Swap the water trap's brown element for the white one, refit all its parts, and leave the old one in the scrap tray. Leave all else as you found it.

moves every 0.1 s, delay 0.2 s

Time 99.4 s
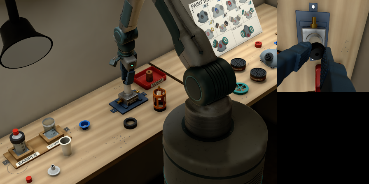C536 R469787663494598516463483591034e501643609

hold
R498498499500488499500
R496498498500472499500
R495499497500460500500
R496499496500456500500
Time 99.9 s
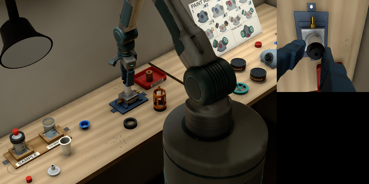C536 R469787663491599515450483585034e501643609

R497499495501454500500
R497498494500452500500
R498499492500447500500
R499499491500443500500
R501499490500439500500
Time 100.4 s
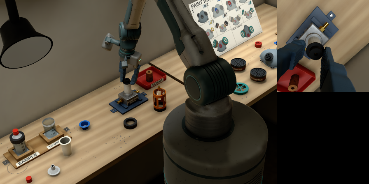C536 R467787661483599504404483520034e504644612

R502499491500438500500
R504499491500437500500
R506499492500437499500
R507498494500437499500
R508499495500437499500
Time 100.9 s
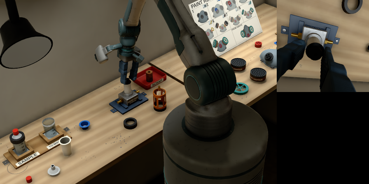C536 R468787657489598487437483424034e503647614

R509499497500438499500
R509499499500438499500
R508499500500438499500
R507499502500437499500
R507498504500437499500
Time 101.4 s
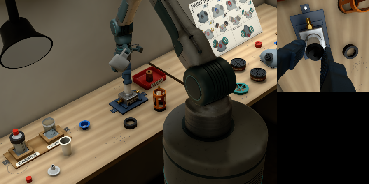C536 R472787657507599484540483410034e500650614

R506498506500437499500
R504499507500438499500
R501499507501440499500
R499498505501450499500
R498498503501463499478
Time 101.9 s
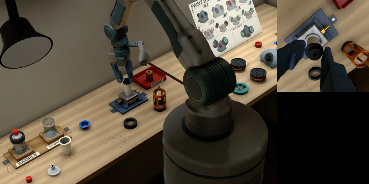C536 R475787660517598499598483495034e497648611

R499499501500480500500
R499499500
hold
R500498499501501500500
hold
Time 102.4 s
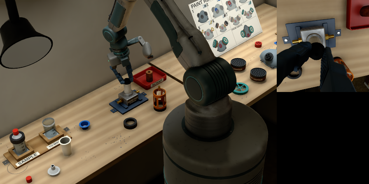C536 R474787661517598505594482529023e496647610

hold
hold
hold
R501499497500525500500
R501499494500549501500
R500499493500562501500
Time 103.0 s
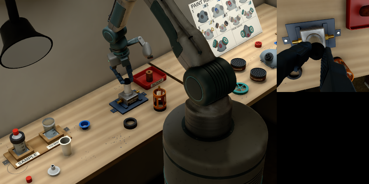C536 R474787661518598503597482518023e496648610

R498499493500563501500
R497499494500564501500
R496499495500564501500
R495499496500563501500
R495499497500563500500
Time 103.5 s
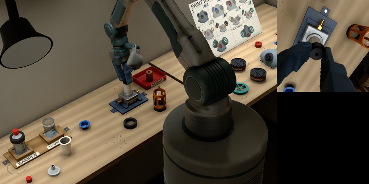C536 R472787657511598486560482422023e498650614

R494499499500564500500
R494499500500564501500
R495499501500563501500
R495499503500563501500
R496499504500564500500
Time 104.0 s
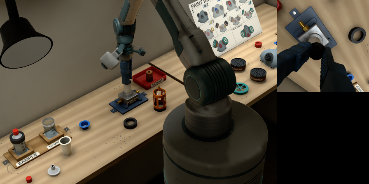C536 R469787657492598484458482411023e503649615

R497499505500564500500
R499499505500563500500
R500499506500562501500
R502499505500559501500
R503499505500556501500
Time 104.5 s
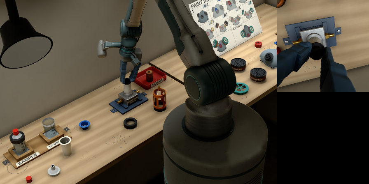C536 R467787660483598499402483498023e505645613

R503499504500551500500
R504499503500547500500
R504499502500544500500
R504499501500540501500
R503498500500535501511
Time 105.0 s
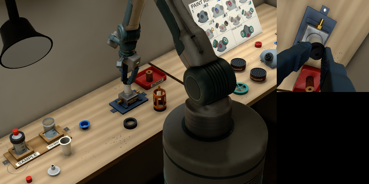C536 R469787663489598513436483575023e502643610

R502498500500524500500
R501498500500511500500
R500499499
hold
R499499498500488500500
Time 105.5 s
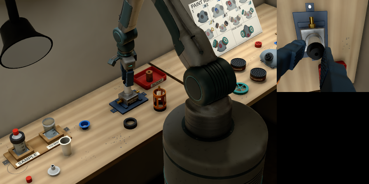C536 R470787663494598517466482592034e501643609

R496499498500471500500
R495499498500460500500
R495499497500456500500
R497498495500454500500
R497498493501452500500
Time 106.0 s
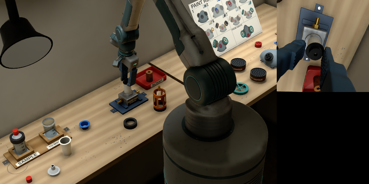C536 R468787663487598511427483566034e503643611

R498498492501447500500
R499499491500442500500
R501499491500439499500
R503500491500438499500
R504499491500437500500
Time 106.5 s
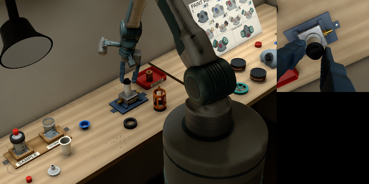C536 R467787659483598496404483479034e504645613

R505499492499437500500
R507499493500438499500
R508499494500438499500
R509498497500437499500
R509498499500437499500
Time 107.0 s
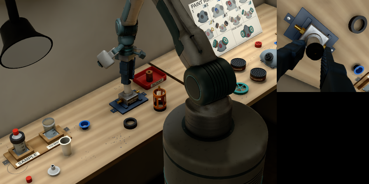C536 R470787656496599483476483405034e502649615

R508499501500438499500
R508499502500438499500
R507499504500438499500
R505499505500437499500
R503499507500437499500
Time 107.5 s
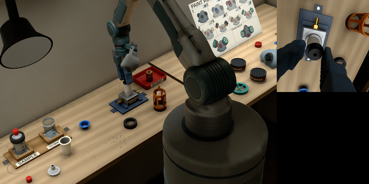C536 R474787658513598488575483436034e498650613

R501498507501440499500
R500498505501450499500
R498498503501463500479
R499499501500480500500
R499499500
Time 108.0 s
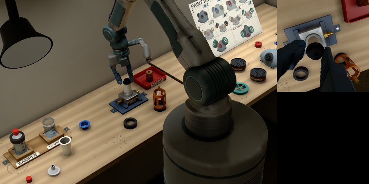C536 R474787661517598504596482523034e496647610

hold
hold
hold
R500499498501518500500
R501499495501538500500
R500499494500553501500
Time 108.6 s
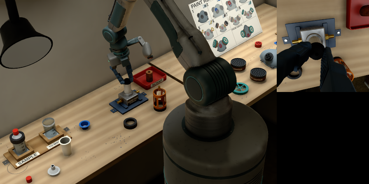C536 R474787661517598505595482527023e496648610

R499499493500559501500
R498499493500563501500
R497499494500564501500
R496499495500564501500
R495499497500563501500
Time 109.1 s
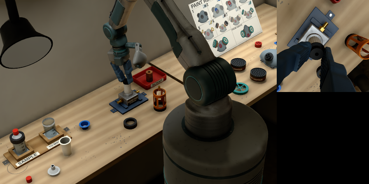C536 R473787658514598489576482438023e498650614

R494499498500563500500
R494499499500564500500
R495499501500564500500
R495499502501564501500
R496499503501564501500
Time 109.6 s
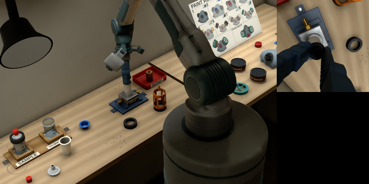C536 R470787657496598482479482404023e502649615

R497499504500564500500
R498499505499564500500
R500499505500563501500
R501499505500561501500
R502499505500559501500
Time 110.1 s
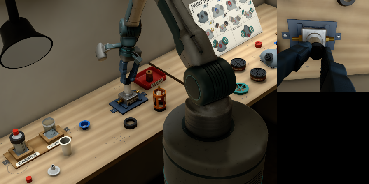C536 R467787659483598495404483477023e505645613

R503499504500554501500
R504499503500548500500
R504499502500544501500
R504499501500543501500
R504499501500542501500
